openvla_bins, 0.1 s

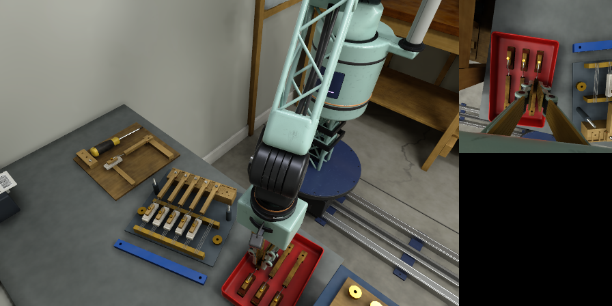R 82 263 789, -1 70 72, -81 -42 40, 10. Base. Camera 785, 1 -70 -72

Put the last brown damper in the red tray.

128 128 128 128 128 128 0 128 128 128
